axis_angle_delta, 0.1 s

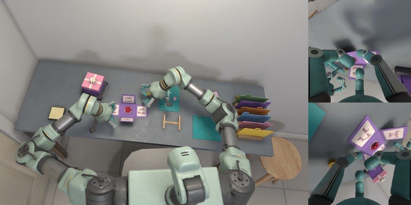R 517 47 840, -14 58 -81, -12 80 59, 10, tips 0 0 147, 17 9 108, -17 10 108. L 426 209 838, 12 -38 -92, -2 92 -39, 9, tips 0 0 147, 16 -10 108, -17 -9 108. Base. Camera -14 144 1929, 43 -12 -90, -6 -99 11

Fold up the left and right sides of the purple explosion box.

right position: -4.7 -3.2 -0.6; rotation: -0.67 -0.55 0.50 5.0; gripper: 1.0; thumb: 0.0 0.0 0.0; index: 0.0 0.0 0.0; middle: 0.0 0.0 0.0
left position: 4.4 1.8 -0.4; rotation: 0.81 0.31 -0.49 13.2; gripper: 1.0; thumb: 0.0 0.1 -0.1; index: 0.0 0.0 0.0; middle: 0.0 0.0 0.0
base: 0.0 0.0 0.0
